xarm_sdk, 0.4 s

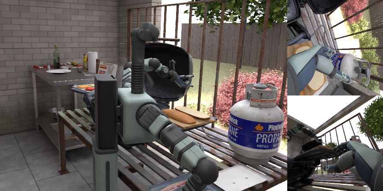R 311 -85 190, -10 100 0, 67 7 74, 58, tips 13 6 104, 18 74 105, 3 78 105, -10 77 102. L 473 272 469, 91 -42 1, -28 -58 76, 61, tips 13 10 103, 13 -89 104, 5 -36 62, -8 -34 55. Base. Camera -268 -1243 772, 27 94 -24, 96 -27 2
right.set_servo_cartesian([311.3, -85.2, 189.8, 90.0, -42.1, -174.3])
right.set_gripper_position(610)
right.move_thumb(12.6, 5.5, 104.4)
right.move_index(17.6, 74.2, 105.3)
right.move_middle(3.3, 77.8, 105.3)
right.move_ring(-10.2, 77.4, 102.0)
left.set_servo_cartesian([473.2, 271.6, 468.8, 88.9, -40.1, 65.6])
left.set_gripper_position(639)
left.move_thumb(12.5, 10.4, 103.2)
left.move_index(12.8, -89.2, 103.7)
left.move_middle(5.4, -36.5, 62.1)
left.move_ring(-8.3, -33.6, 55.1)
base.move(0.0, 0.0, 0.0)

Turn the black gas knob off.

right.set_servo_cartesian([315.1, -4.5, 172.8, 92.0, -41.0, -173.8])
right.set_gripper_position(433)
right.move_thumb(12.4, 13.2, 104.5)
right.move_index(17.6, 65.9, 105.4)
right.move_middle(3.3, 66.3, 105.4)
right.move_ring(-10.1, 65.8, 102.0)
left.set_servo_cartesian([473.1, 272.2, 468.5, 88.8, -40.1, 65.6])
left.move_thumb(12.6, 10.6, 103.8)
left.move_index(12.9, -89.2, 103.3)
left.move_middle(5.4, -36.5, 62.2)
left.move_ring(-8.3, -33.7, 54.8)
